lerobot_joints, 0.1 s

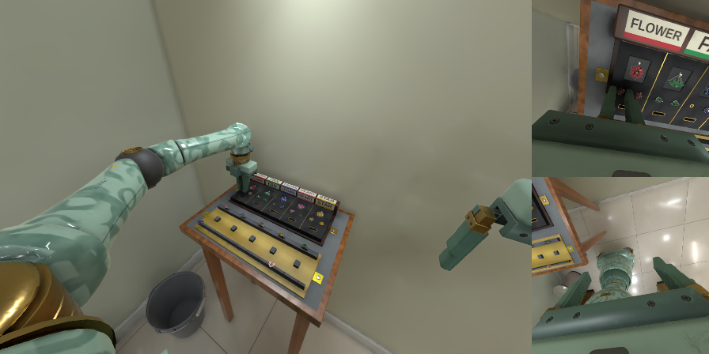R joints 126 39 -89 113 -106 121 -145, 418 -145 214, 0 0 -100, 0 -100 0, 110. L joints 93 50 -83 65 120 -108 49, 593 420 16, 0 0 -100, -1 -100 0, 16. Torso joints 264. Base. Head 32 34. Camera 173 48 435, 70 45 -55, 54 -84 0
{"right_j1.pos": 126.2, "right_j2.pos": 38.7, "right_j3.pos": -89.0, "right_j4.pos": 112.8, "right_j5.pos": -106.2, "right_j6.pos": 120.7, "right_j7.pos": -145.3, "right_grip.pos": 100, "left_j1.pos": 93.2, "left_j2.pos": 50.3, "left_j3.pos": -83.3, "left_j4.pos": 64.8, "left_j5.pos": 119.7, "left_j6.pos": -107.9, "left_j7.pos": 48.5, "left_grip.pos": 15, "t1.pos": 264.1, "forward.pos": 0.0, "left.pos": 0.0, "turn_left.pos": 0.0, "pan.pos": 32.4, "tilt.pos": 33.5}

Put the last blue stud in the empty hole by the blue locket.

{"right_j1.pos": 126.2, "right_j2.pos": 38.7, "right_j3.pos": -88.9, "right_j4.pos": 112.9, "right_j5.pos": -106.2, "right_j6.pos": 120.7, "right_j7.pos": -145.3, "right_grip.pos": 100, "left_j1.pos": 94.6, "left_j2.pos": 53.0, "left_j3.pos": -83.3, "left_j4.pos": 69.2, "left_j5.pos": 121.5, "left_j6.pos": -109.8, "left_j7.pos": 51.2, "left_grip.pos": 20, "t1.pos": 264.1, "forward.pos": 0.0, "left.pos": 0.0, "turn_left.pos": 0.0, "pan.pos": 32.3, "tilt.pos": 33.5}
